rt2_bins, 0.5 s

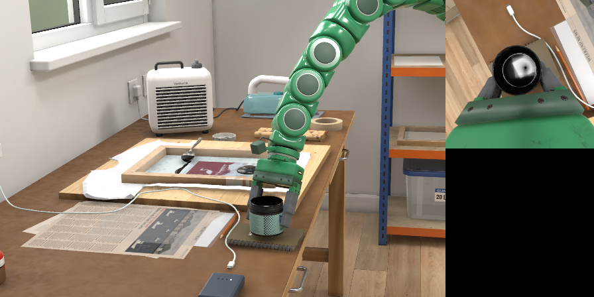R 603 576 49, 15 48 -87, 95 -31 0, 72. Camera 314 1990 587, 25 -93 -26, -97 -25 -3

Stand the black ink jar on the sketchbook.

0 128 128 124 128 128 128 86
